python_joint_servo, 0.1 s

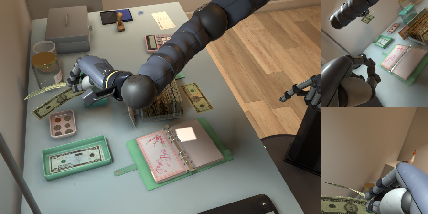R joints 66 30 -47 39 -22 -101 113, 642 -593 1021, 9 -66 -74, -42 -70 58, 0, tips 13 39 125, 22 53 126, 4 52 126, -13 48 122, -28 49 109. L joints 87 29 -101 129 35 -47 62, 391 -75 990, 13 -23 -97, -48 84 -26, 0, tips 33 -78 94, 28 -110 122, 5 -40 64, -10 -37 58, -22 -38 55. Torso joints 719. Camera 1076 -74 1566, -61 -38 -70, -52 85 -1
right.servo_j([1.144, 0.515, -0.829, 0.673, -0.377, -1.765, 1.976])
right.gripper.move(0.000)
right.move_thumb(0.013, 0.039, 0.125)
right.move_index(0.022, 0.053, 0.126)
right.move_middle(0.004, 0.052, 0.126)
right.move_ring(-0.013, 0.048, 0.122)
right.move_little(-0.028, 0.049, 0.109)
left.servo_j([1.512, 0.510, -1.767, 2.253, 0.612, -0.824, 1.073])
left.gripper.move(0.000)
left.move_thumb(0.033, -0.078, 0.094)
left.move_index(0.028, -0.110, 0.122)
left.move_middle(0.005, -0.040, 0.064)
left.move_ring(-0.010, -0.037, 0.058)
left.move_little(-0.022, -0.038, 0.055)
torso.move(0.719)

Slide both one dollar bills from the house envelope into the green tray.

right.move_thumb(0.016, 0.055, 0.120)
right.move_index(0.020, 0.042, 0.123)
right.move_middle(0.004, 0.047, 0.124)
right.move_ring(-0.013, 0.047, 0.122)
left.move_index(0.029, -0.110, 0.121)
left.move_little(-0.022, -0.037, 0.055)
